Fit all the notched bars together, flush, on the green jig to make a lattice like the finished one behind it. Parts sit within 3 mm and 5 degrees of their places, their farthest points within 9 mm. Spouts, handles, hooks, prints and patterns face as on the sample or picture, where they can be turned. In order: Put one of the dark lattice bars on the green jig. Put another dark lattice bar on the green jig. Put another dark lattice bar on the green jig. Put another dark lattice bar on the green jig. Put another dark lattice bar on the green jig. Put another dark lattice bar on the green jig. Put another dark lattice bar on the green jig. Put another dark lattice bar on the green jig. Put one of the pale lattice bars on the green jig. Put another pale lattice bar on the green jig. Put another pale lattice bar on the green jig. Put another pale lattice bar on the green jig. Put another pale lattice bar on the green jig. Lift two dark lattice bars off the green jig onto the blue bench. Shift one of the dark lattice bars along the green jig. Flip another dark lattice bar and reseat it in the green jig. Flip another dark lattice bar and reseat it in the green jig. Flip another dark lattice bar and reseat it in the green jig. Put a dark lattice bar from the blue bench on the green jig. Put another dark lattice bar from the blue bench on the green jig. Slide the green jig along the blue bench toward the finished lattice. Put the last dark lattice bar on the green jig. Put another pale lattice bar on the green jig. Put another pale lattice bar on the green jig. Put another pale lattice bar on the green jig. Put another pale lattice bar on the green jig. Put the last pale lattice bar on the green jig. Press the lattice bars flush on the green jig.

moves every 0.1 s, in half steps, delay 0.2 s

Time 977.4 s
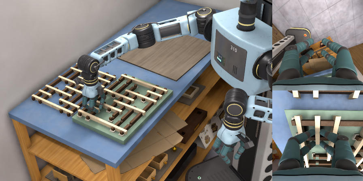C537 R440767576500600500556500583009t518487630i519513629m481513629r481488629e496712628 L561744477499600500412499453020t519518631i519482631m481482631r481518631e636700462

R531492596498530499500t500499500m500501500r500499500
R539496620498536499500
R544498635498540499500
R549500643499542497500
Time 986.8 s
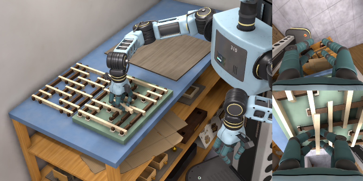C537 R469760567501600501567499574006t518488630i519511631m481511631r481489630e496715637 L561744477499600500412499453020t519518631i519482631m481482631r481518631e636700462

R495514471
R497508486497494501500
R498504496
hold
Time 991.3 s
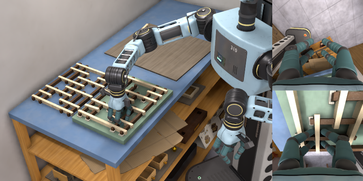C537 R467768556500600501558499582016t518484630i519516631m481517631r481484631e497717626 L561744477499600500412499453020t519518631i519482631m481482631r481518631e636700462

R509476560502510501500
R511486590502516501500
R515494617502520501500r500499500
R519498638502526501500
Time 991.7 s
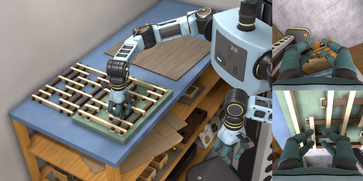C537 R468763561499600501561500580019t518482631i519518631m481518631r481483631e496715631 L561744477499600500412499453020t519518631i519482631m481482631r481518631e636700462

R521500649502528501500
R522500654504532500500
R523500657504532500500
R523500657504532500500
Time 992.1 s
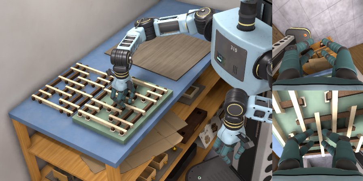C537 R471763582498600501571501571019t518482631i519518631m481518631r481482631e498716650 L561744477499600501412499453020t519518631i519482631m481482631r481518631e636700462

R523500657504532500500
R522500659504532500500
R522500659504532500500
R522498659504534500500
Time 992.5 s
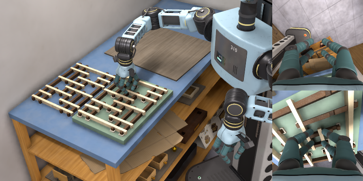C537 R474763606497600503582501558019t518482631i519518631m481518631r481482631e506713671 L561744477499600500412499453020t519518631i519482631m481482631r481518631e636700462

R523498657504534500500
R521498656503532499500
R521500656503532499500
R521498656504532500500
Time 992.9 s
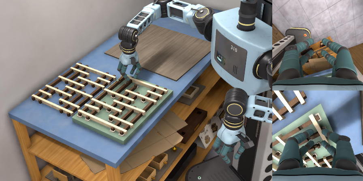C537 R477763630497600506591500542019t518482631i519518631m481518631r481482631e521706688 L561744477499600500412499453020t519518631i519482631m481482631r481518631e636700462

R521498656504532500500
R521498656504532500500e598448532
R521498656504532500500e592456523
R524498655504532500500e583464515
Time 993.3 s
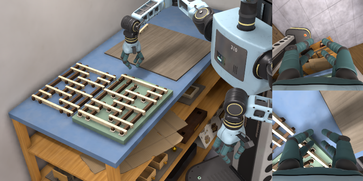C537 R480763654498600507597500526019t518482631i519518631m481518631r481482631e538696698 L561744477499600500412499453020t519518631i519482631m481482631r481518631e636700462

R523498657504532500500e576470511
R524500655504532500500
R521500656504534500500
R522500654506532499500
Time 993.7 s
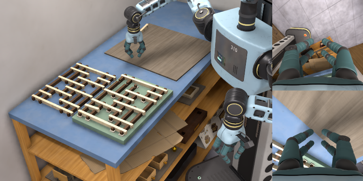C537 R484763679499600509600500509019t518482631i519518631m481518631r481482631e551690701 L561744477499600500412499453020t519518631i519482631m481482631r481518631e636700462

R521498656506532499500
R522498654506532499500e521498501
R521498656504532500500
R522498654504532500500
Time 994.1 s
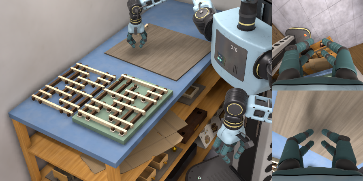C537 R487763703502599510600499491019t518482631i519518631m481518631r481482631e558687701 L561744477499600500412499453020t519518631i519482631m481482631r481518631e636700462

R522500654504532500500
R521498656506532499500
R520500651506530499500
R520500643504528500500
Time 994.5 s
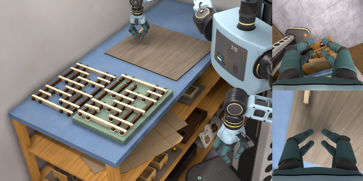C537 R490763727504599511597499474019t518482631i519518631m481518631r481482631e559687701 L561744477499600500412499453020t519518631i519482631m481482631r481518631e636700462

R518504631504524500500
R516510612504522500500
R512516589503516499500
R508518565503512499500
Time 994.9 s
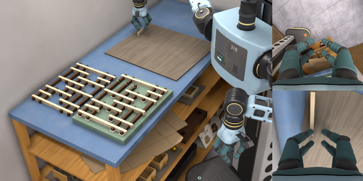C537 R493763749506599511592499460019t518482631i519518631m481518631r481482631e553691701 L561743477499600500412499453020t519518631i519482631m481482631r481518631e636700462

R504516543503508499500
R501512524
hold
hold
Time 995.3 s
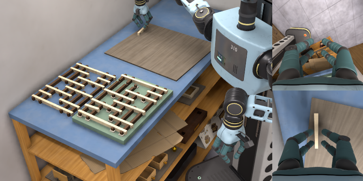C537 R495766760507599512589499454019t518482631i519518631m481518631r481482631e544696700 L561743477499600500412499453020t519518631i519482631m481482631r481518631e636700462

hold
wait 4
R502498497
R503498495
hold
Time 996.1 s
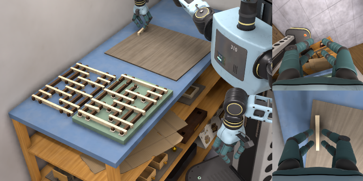C537 R494766761507599512588499453019t518482631i519518631m481518631r481482631e542698699 L561743477499600500412499453020t519518631i519482631m481482631r481518631e636700462

hold
hold
hold
R502510501
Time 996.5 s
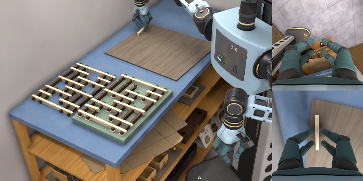C537 R495766760507599512588499453019t518482631i519518631m481518631r481482631e542697699 L561743477499600500412499453020t519518631i519482631m481482631r481518631e636700462

R500520500501500503500
R500530500
R501534498
R503530499
R501522498
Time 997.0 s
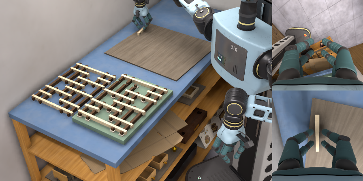C537 R494769761506599512588500453019t518482631i519518631m481518631r481482631e542698699 L561743477499600500412499453020t519518631i519482631m481482631r481518631e636700462

hold
hold
R503502499
Rt500505500i500496500m500496500r500504500
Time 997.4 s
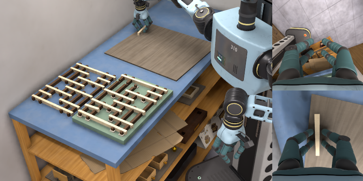C537 R494773761506599512588501453019t518482631i519518631m481518631r481482631e541699699 L561743477499600500412499453020t519518631i519482631m481482631r481518631e636700462

hold
Rt500505500
Rt500505500i500496500m500496500r500504500
Rt500505500i500496500m500496500r500504500
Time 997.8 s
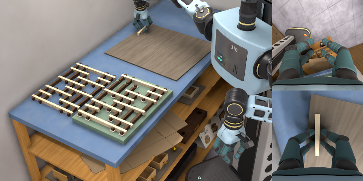C537 R495773760506599512588501453013t518486631i519515631m481515631r481484631e541699699 L561744477499600500412499453020t519518631i519482631m481482631r481518631e636700462

Rt500501500i500501500r500504500
Ri500501500m500496500r500505500
Rt500504498i500495498m500497498r500504498
Rt500509496i500486495m500490496r500511495
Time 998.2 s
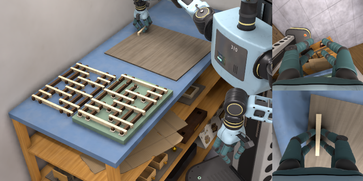C537 R495773760506599512588501453010t518489632i519515631m481513631r481487631e541699699 L561744477499600500412499453020t519518631i519482631m481482631r481518631e636700462

Rt500513494i500480491m500483492r500517492
R500500500t500513495i500480491m500481492r500517492
R502492501t500513495m500482492
R500480500
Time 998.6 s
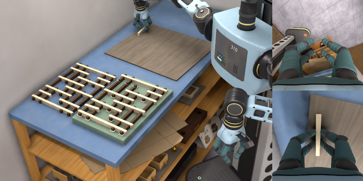C537 R495773760506599512588501453006t518490630i519513631m481512630r481489630e541699699 L561744477499600500412499453020t519518631i519482631m481482631r481518631e636700462

R502462497
R502444489500498500500e527484510
R500438474500492500500
R496440455500486500500
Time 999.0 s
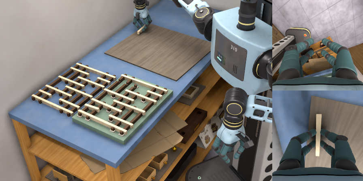C537 R494770760506599512588500453006t518491631i519513631m481512630r481489630e542698699 L561743477499600500412499453020t519518631i519482631m481482631r481518631e636700462

R491452425500476500500
R485466398500470500500
R483480375500464500500
R481490359498460499500e554470501
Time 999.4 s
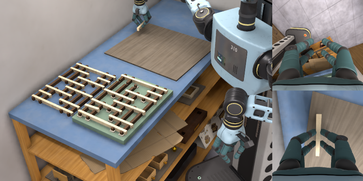C537 R493762753505599513592500461006t518491631i519513631m481512630r481489630e549694701 L561743477499600500412499453020t519518631i519482631m481482631r481518631e636700462

R480496349497458501500e545478500
R479498347497456501500e533486500
R479500347497456501500
R479500347497456501500
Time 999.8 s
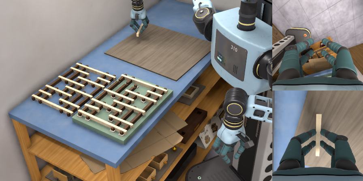C537 R490760732503599515598500481006t518491631i519513631m481512630r481489630e558688701 L561743477499600500412499453020t519518631i519482631m481482631r481518631e636700462

R478500346498456499500
R478500346498456499500
R479500347498456499500e474508500
R479502347496456500500e462516500
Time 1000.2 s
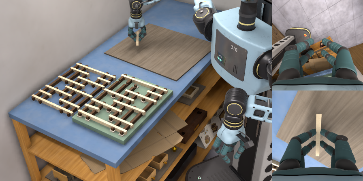C537 R486760709499599515600500504006t518491631i519513631m481512630r481489630e561686701 L561744477499600500412499453020t519518631i519482631m481482631r481518631e636700462

R479500347496456500500e455522500
R479500347497456498500e444524498
R478500348498456499500e435528494
R479500347498456499500e424536489
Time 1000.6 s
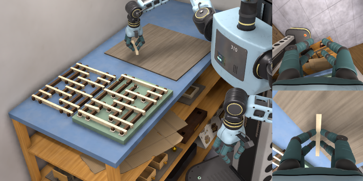C537 R482760685496599514596500527006t518491631i519513631m481512630r481489630e556688701 L561744477499600500412499453020t519518631i519482631m481482631r481518631e636700462

R479500347497456501500
R478500348497458501500
R480500349499458502500
R481500352499458502500
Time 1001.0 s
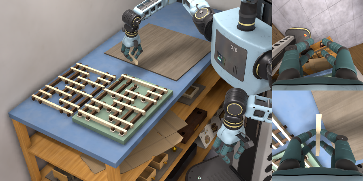C537 R478760661493599513587500549006t518491631i519513631m481512630r481489630e544693699 L561744477499600500412499453020t519518631i519482631m481482631r481518631e636700462

R482498358499458502500
R483500368500458500500
R483504385498462499500
R486510403498468499500
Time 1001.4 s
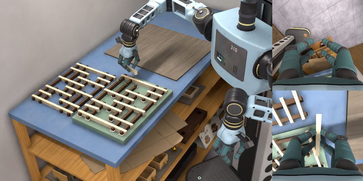C537 R475760639490599511574500568006t518491631i519513631m481512630r481489630e529701694 L561744477499600500412499453020t519518631i519482631m481482631r481518631e636700462

R490514427499476502500
R496516447499482502500
R499512468499488502500
R499508483
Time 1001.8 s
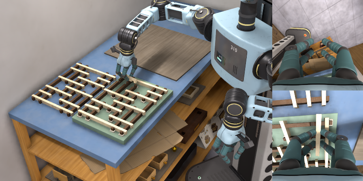C537 R472762624489599509561499579006t518491631i519513631m481512630r481489630e518709685 L561744477499600500412499453020t519518631i519482631m481482631r481518631e636700462

R500504493
hold
hold
hold
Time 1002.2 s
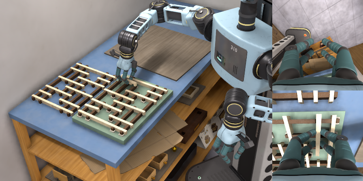C537 R472763620489599508558500582006t518491631i519513631m481512630r481489630e515711682 L561744477499600500412499453020t519518631i519482631m481482631r481518631e636700462

hold
hold
hold
R502498504
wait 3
R502500501
hold
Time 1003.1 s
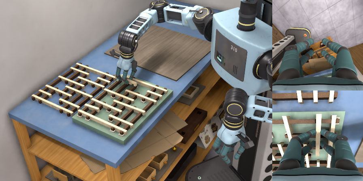C537 R472763621489599508558500582006t518491631i519513631m481512630r481489630e516710683 L561744477499600500412499453020t519518631i519482631m481482631r481518631e636700462

hold
R502500501500498500500t500518491i500471484m500473485r500525486
R503502499500494500500t500522487i500465478m500467479r500531480
R503504499501492498500t500523487i500465477m500467478r500532479
R503504499501492498500
R503508499
R503510499
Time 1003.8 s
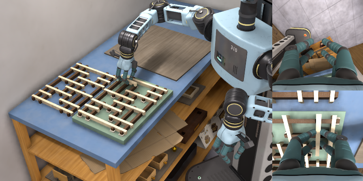C537 R472764621489599508556500583005t518491631i519512630m481511630r481489630e516711683 L561744477499600500412499453020t519518631i519482631m481482631r481518631e636700462

R503512499
R502512501
R502514501
R502516501e498496499
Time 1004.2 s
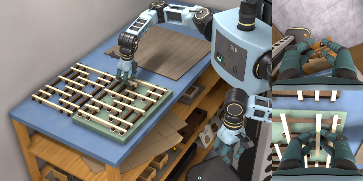C537 R472765620489599508554499584005t518491631i519512630m481511630r481489630e515711682 L561744477499600500412499453020t519518631i519482631m481482631r481518631e636700462

R502518501
R502518501
R502518501
R502518501t500517491i500472485m500474485r500525486
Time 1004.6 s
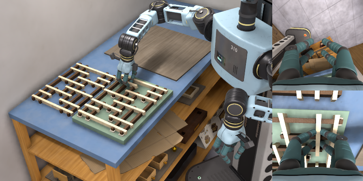C537 R472767620489599508554499584005t518491631i519512630m481511630r481489630e515711682 L561744477499600500412499453020t519518631i519482631m481482631r481518631e636700462

R502510501t500506497i500490496m500491496r500509496
R502506501t500499500i500501500m500501500r500499500
Rt500497500i500503500m500503500r500497500
Rt500495500i500505500m500505500r500495500
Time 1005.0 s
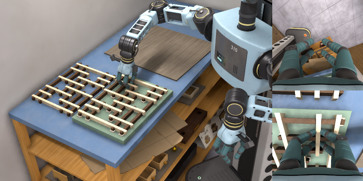C537 R472769620489599508554499584006t518491631i519513631m481511630r481489630e515711682 L561744477499600500412499453020t519518631i519482631m481482631r481518631e636700462

Rt500492500i500506500m500507501r500493501
Rm500508501r500491501
Rt500497500i500501500m500509502r500490502
Rm500510502r500490502
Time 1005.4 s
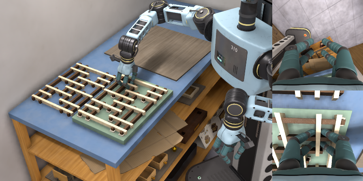C537 R472769620489599508554499584016t518485631i519517631m481513629r481487629e515711682 L561744477499600500412499453020t519518631i519482631m481482631r481518631e636700462

R501502503r500491502
R501492503500500500500m500509503r500491503
R501482503498500499500m500508503
R501468498497500498500
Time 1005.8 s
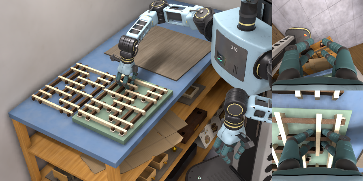C537 R472769620489599508554499584020t518482631i519519631m481518630r481482630e515711682 L561744477499600500412499453020t519518631i519482631m481482631r481518631e636700462

R504458491496500495500m500497500r500502500
R505462470496500495500m500494499r500506499
R510474444495502492500t500504500i500496500m500492499r500508499
R511488412495502492500m500492499r500507499
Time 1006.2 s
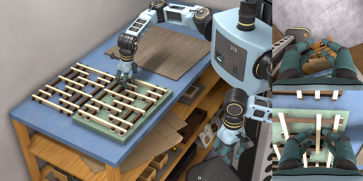C537 R472766620490599507554499584020t518482631i519518631m481525632r481475632e515710682 L561744477499600500412499453020t519518631i519482631m481482631r481518631e636700462

R516494387495502492500t500504500i500496500m500493499r500506499
R520498365494502494500t500504500i500496500m500494499r500506499
R522498358494502494500t500504500i500496500m500495500r500505500
R522498362494504494500t500504500i500496500m500495500r500504500
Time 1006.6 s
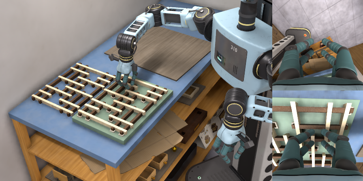C537 R473763609495600505555499584013t518486631i519515631m481516631r481483631e509713675 L561744477499600500412499453020t519518631i519482631m481482631r481518631e636700462

R520498373494504494500t500504500i500496500m500496500r500504500
R518500390t500504500i500496500m500495500r500504500
R515502410495502497500t500504500i500496500m500495500r500504500
R512504437t500504500i500496500m500495500r500504500
